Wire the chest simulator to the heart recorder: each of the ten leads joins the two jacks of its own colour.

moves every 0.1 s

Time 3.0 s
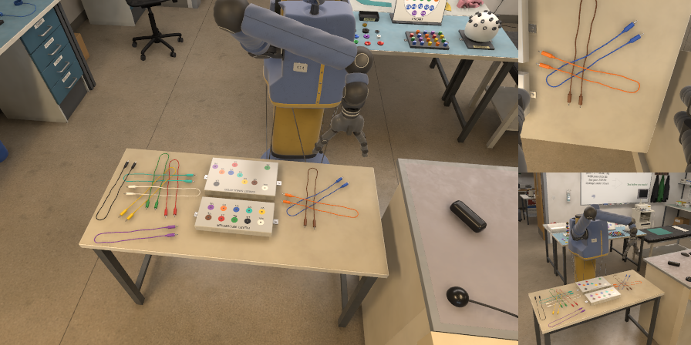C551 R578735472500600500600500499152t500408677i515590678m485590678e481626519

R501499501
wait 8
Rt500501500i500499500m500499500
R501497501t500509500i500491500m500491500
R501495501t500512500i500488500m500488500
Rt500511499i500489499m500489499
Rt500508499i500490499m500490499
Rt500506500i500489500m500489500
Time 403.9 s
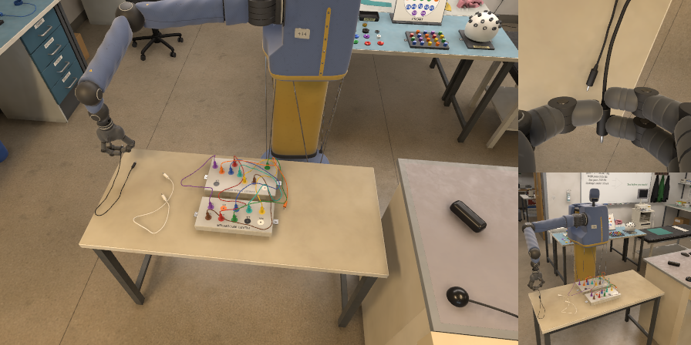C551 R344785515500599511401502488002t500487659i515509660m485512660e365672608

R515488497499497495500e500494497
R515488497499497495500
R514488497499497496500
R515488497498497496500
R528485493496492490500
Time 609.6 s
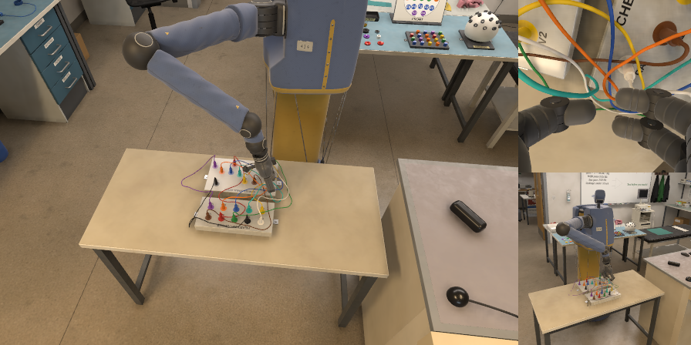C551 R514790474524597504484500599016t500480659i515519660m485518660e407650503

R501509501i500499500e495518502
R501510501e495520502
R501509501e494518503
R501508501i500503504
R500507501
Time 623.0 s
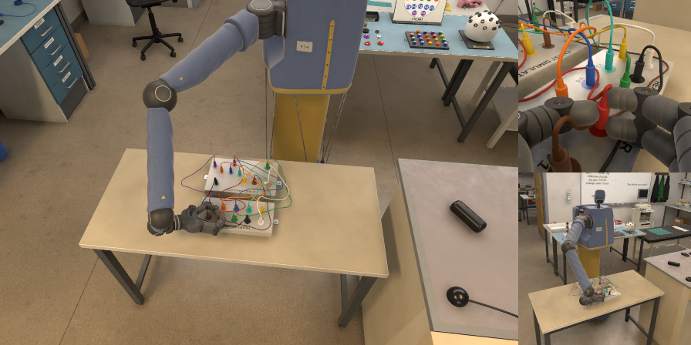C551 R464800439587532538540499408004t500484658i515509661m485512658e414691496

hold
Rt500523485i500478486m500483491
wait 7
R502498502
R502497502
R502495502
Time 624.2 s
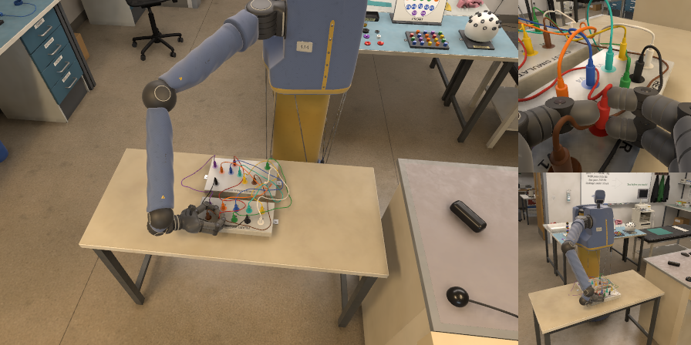C551 R464800439587532538540500408003t500485658i515509661m485512659e414691496

R502493502
R502492501
R503490501
R503491502
R502492502t500523484i500476485m500482489
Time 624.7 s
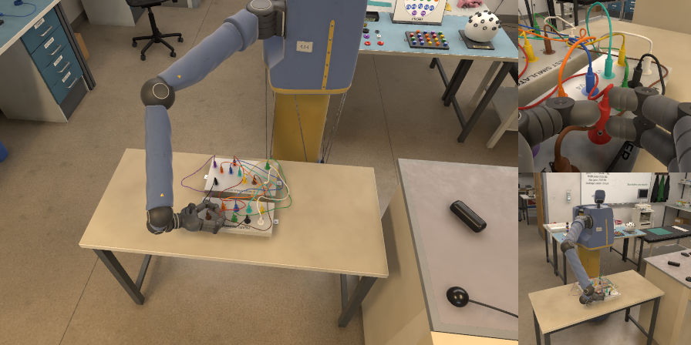C551 R464796439587532538540500408003t500485658i515509661m485512659e413689497

R501493501t500520487i500479487m500484491
R501492501t500517490i500481489m500487493
R501492501i500482489m500488493
R500491502
R497490500
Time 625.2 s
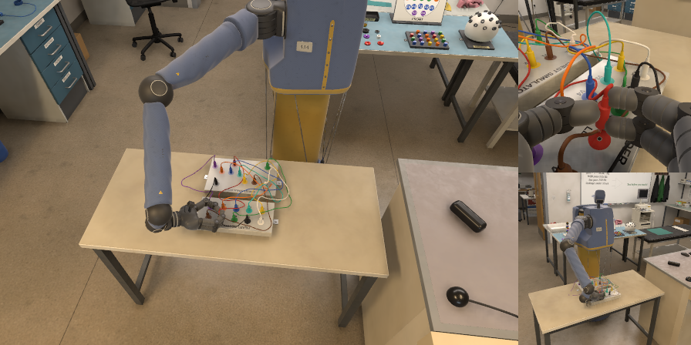C551 R464793439587532538540500408003t500485658i515509662m485511660e412687497

R494490499
R496493499
hold
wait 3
R502498502
hold
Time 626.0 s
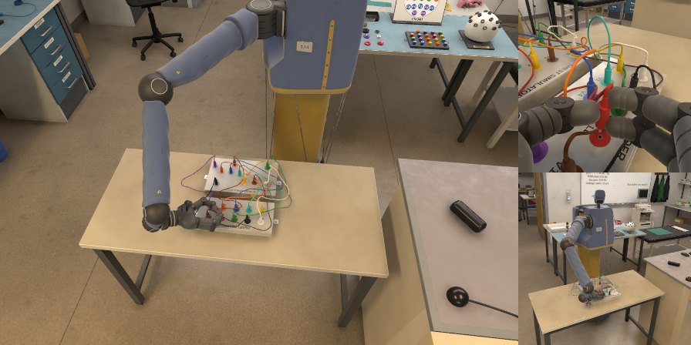C551 R462791438587532538540500408003t500485658i515509662m485511660e412684496

hold
hold
R504505504497499499500
R506512505495498498500
R505512505496499498500
R504505502
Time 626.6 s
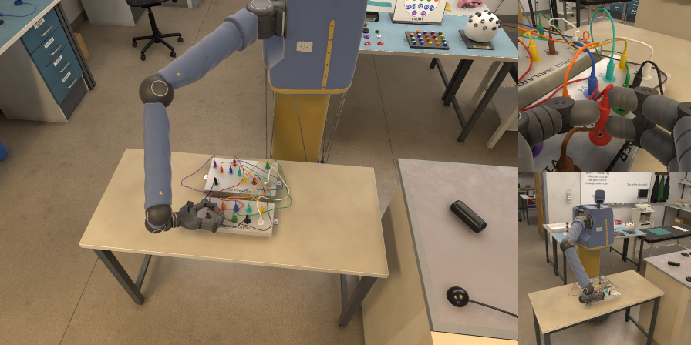C551 R463794439587532538542495409003t500485658i515509662m485511660e412687497

R503501502
hold
hold
hold
R502500501
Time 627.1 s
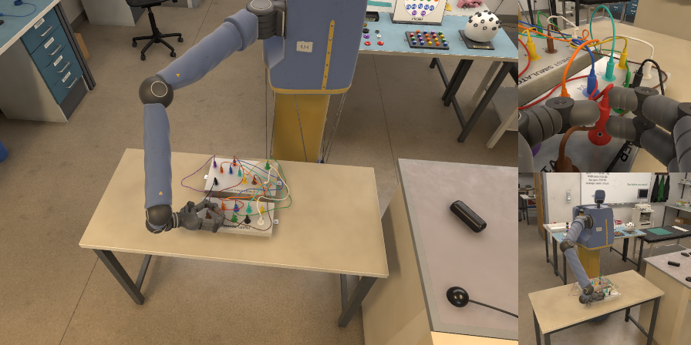C551 R464796439587532538541494409003t500485658i515509662m485511660e411688498

R502502502
R502503502
R501503501
hold
hold
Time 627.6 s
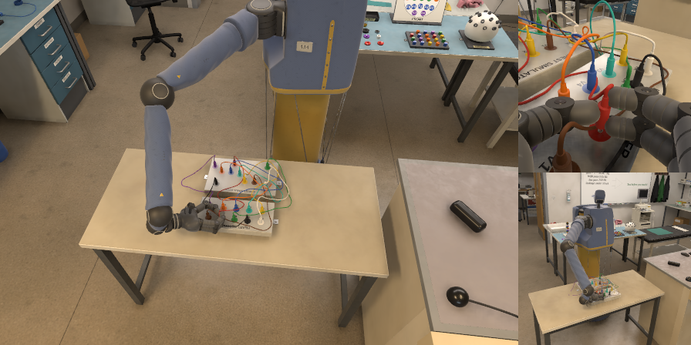C551 R464797439587531538541494409003t500485658i515509662m485511660e412689497

hold
R500500501501500497500
R499502501502500495500
R500501501502500496500t500518489i500481488m500487492
Rt500520487i500479487m500485491
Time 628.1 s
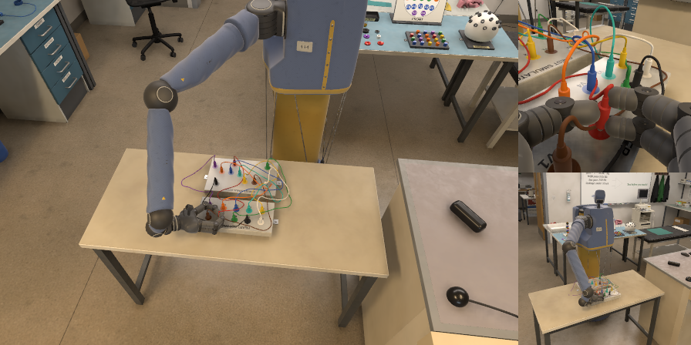C551 R463798439589526538541494409003t500485658i515509662m485511660e415690495

Rt500523485i500477485m500483489
Rt500520487i500479487m500485491
R501500502t500523484i500476484m500482488
hold
R501501502
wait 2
R502499502i500476485
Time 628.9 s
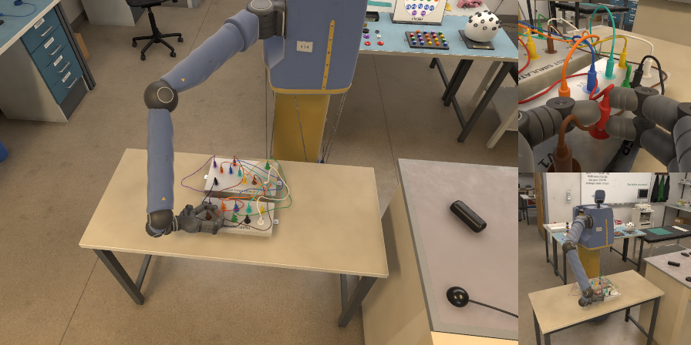C551 R463798439589526538541494409003t500485658i515509662m485512660e415691494

R502498501t500517489i500484489m500488492
R502498501t500505496i500498495m500498497
Rt500496500i500508498m500506500
Rt500494501i500509499m500508501
Rt500494501i500508499m500508501
